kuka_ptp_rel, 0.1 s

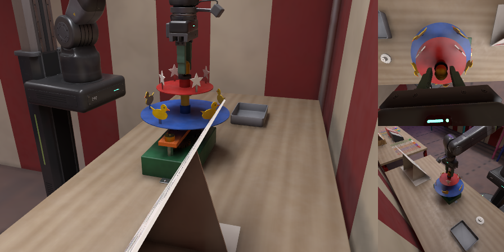R joints 10 40 75 0 65 159, 586 -162 256, 0 0 -100, 18 -98 0, 43. Torso joints 497. Base. Camera 959 -911 426, -40 83 -38, 90 43 -1

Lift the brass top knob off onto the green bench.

PTP_REL {A1 0.00, A2 0.00, A3 -0.02, A4 0.00, A5 0.04, A6 0.15}
GRIP(2.6)
